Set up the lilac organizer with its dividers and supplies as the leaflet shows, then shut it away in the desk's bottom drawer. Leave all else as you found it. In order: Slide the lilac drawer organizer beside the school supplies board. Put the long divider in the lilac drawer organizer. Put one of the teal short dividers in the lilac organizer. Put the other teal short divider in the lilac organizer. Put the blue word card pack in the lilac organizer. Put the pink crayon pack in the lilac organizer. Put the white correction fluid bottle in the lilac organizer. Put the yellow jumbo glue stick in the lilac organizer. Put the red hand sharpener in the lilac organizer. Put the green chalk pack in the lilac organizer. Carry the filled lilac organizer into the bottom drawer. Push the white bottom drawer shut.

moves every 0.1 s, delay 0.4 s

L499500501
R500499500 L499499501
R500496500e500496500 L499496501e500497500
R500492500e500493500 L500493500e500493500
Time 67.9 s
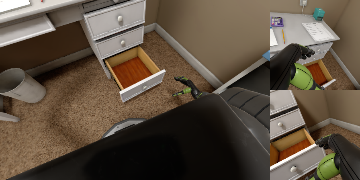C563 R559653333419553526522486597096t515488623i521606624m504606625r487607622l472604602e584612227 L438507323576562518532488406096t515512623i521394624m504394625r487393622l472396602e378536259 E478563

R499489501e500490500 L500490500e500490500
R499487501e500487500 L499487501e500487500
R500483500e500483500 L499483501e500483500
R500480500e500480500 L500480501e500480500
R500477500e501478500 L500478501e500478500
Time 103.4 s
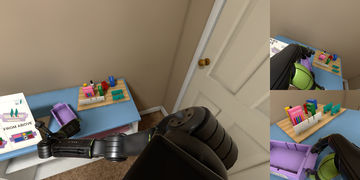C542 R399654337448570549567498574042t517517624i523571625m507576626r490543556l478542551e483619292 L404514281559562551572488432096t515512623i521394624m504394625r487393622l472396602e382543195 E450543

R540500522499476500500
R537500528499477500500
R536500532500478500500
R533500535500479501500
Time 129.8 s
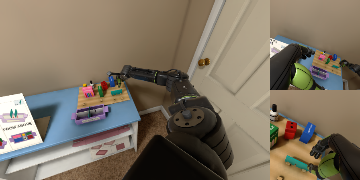C543 R464640413482598501471493596019t515530624i524563625m507564626r490540566l479539560e545581349 L403514280559563551572488432096t515512623i521394624m504394625r487393622l472396602e381543194 E450543

R497523498
R497526499
R497523499
R498516499
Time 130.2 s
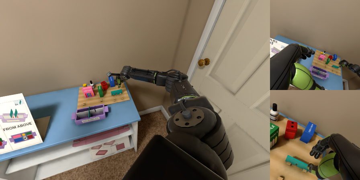C543 R463642413482598501471494595019t515530624i524563625m507564626r490540566l479539560e545581349 L403514280559563551572488432096t515512623i521394624m504394625r487393622l472396602e381543194 E450543

R499508499
hold
hold
hold
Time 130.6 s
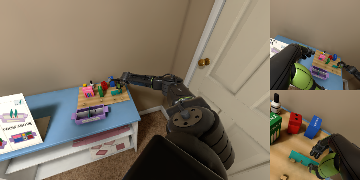C543 R462652413481598501471494595019t515530624i524563625m507564626r490540566l479539560e541586347 L403514281559563551572488432096t515512623i521394624m504394625r487393622l472396602e381543194 E450543

hold
Rt500504500i500495500m500494500
hold
R500498498t500504500i500494500m500494500
Rt500504500i500494500m499494500
Rt500504500i500494500m500494500
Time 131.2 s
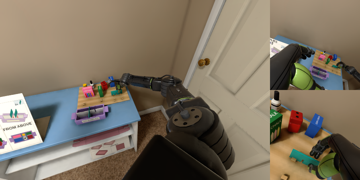C543 R461654413481598501471494595019t515530624i524563625m507564626r490540566l479539560e540587347 L404514280559563551572488432096t515512623i521394624m504394625r487393622l472396602e381543194 E450543

Rt500504500i500494499m500494499
Rt500504500
Rt500504499
Rt501509497i499497499m499496498r500500498l500501498
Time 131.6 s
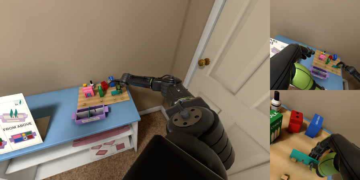C543 R461654413481598501471493595005t515535624i524556626m506555626r490540566l479539560e540587347 L404514280559563551572488432096t515512623i521394624m504394625r487393622l472396602e381543194 E450543

Rt501514494i498494497m499493496r500500497l501500497
R500497499l501500497
R500490498t501514495i498492497m499492496r500500497l501500497
R498481496500502499500i498493498r500500497
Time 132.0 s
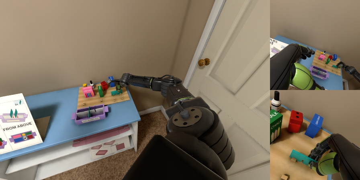C543 R461654413481598501471493595001t515537625i524552625m507553626r490540566l479539560e540587347 L404514280559563551572488432096t515512623i521394624m504394625r487393622l472396602e381543194 E450543

R493477487500509499500l500500498
R487477476500518499500r500500497l500500498
R483478470499524499500e483501502
R480478468499526499500r500501497l500501498
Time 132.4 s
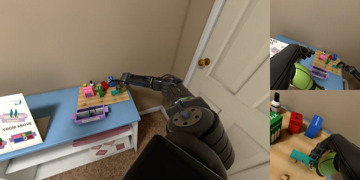C543 R461651412482598501471493596000t515538624i524552625m506552625r490540562l479539556e541587347 L404514280559563551572488432096t515512623i521394624m504394625r487393622l472396602e381543194 E450543

R479482467499527498500
R480486467499527498500
R480490467499527498500m500494497r500501499l500501499
R480494467499527498500
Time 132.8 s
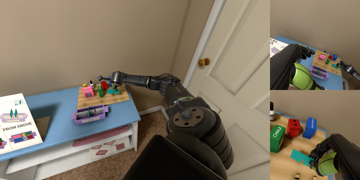C543 R456642403483598505499494600000t515538624i523552625m506552625r490540559l479539554e538586348 L403514280559563551572488432096t515512623i521394624m504394625r487393622l472396602e381543194 E450543

R480497466499527498500
R480499466499527498500r499501499l500501499
R481500468499526498500e451502483
R480500468499525498500e453486488
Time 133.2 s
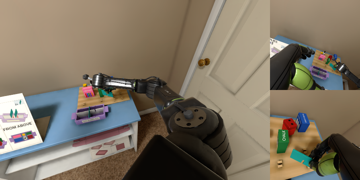C543 R447637390488599510538495592000t515538624i523552625m506552625r490541557l478541552e523589347 L404514281559563551572488432096t515512623i521394624m504394625r487393622l472396602e381543194 E450543

R480500467499526498500e453466493
R482498469500527499500e453462490
R483497471500526499500e455470482
R484499473499524499500e458480475
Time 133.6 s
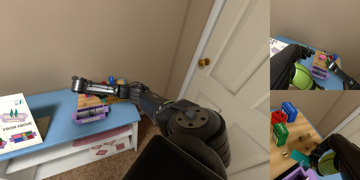C542 R439636376495599512571495570000t515538624i523552625m507552625r490542556l478542551e503592341 L404514280559563551572488432096t515512623i521394624m504394625r487393622l472396602e381543195 E450543

R489504480499517500500e468489478
R495509489499509500500
R500508496
hold
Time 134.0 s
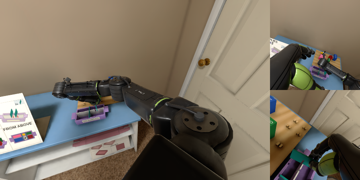C542 R431636363502599513592493538000t515538624i523552625m507552625r490542556l478542551e484579336 L404514280559562551572488432096t515512623i521394624m504394625r487393622l472396602e382543195 E450543

hold
hold
hold
hold
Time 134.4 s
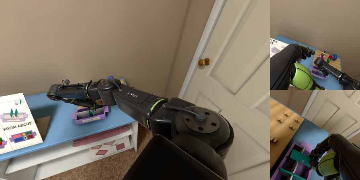C542 R429640359504599512596493526000t515538624i523552625m507552625r490542556l478542551e475577329 L404514280559562551572488432096t515512623i521394624m504394625r487393622l472396602e382543195 E450543

R502499500
R502499501
hold
R502499500
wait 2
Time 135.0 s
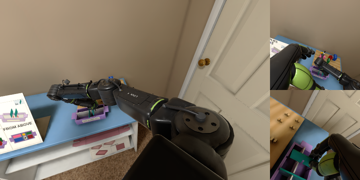C542 R429640359504599512596493527000t515538624i523552625m507552625r490542556l478542551e475577329 L404514280559562551572488432096t515512623i521394624m504394625r487393622l472396602e382543195 E450543

R502499500501499500500
R502499502502498500500
R502499502503498500500
R502498502503498500500
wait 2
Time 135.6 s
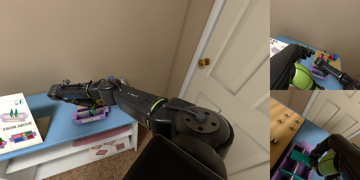C542 R429640360504599513596493527000t515538624i523552625m507552625r490542556l478542551e475577329 L404514280559562551572488432096t515512623i521394624m504394625r487393622l472396602e382543195 E450543

R501499500
hold
hold
hold
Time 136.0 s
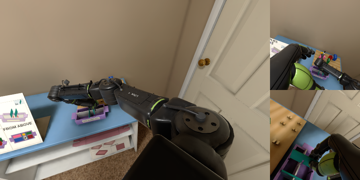C542 R429640361503599516595492530000t515538624i523552625m507552625r490542556l478542551e476577330 L404514280559562551572488432096t515512623i521394624m504394625r487393622l472396602e382543195 E450543

R501501500499500500500
R501504500
R502505499
R502505498
R502505499
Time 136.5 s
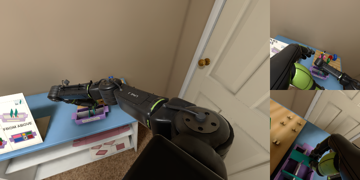C542 R429640361503599516595492530000t515538624i523552625m507552625r490542556l478542551e476577330 L404514280559562551572488432096t515512623i521394624m504394625r487393622l472396602e382543195 E450543

R502504499
R502503500
R501503501
R501503501
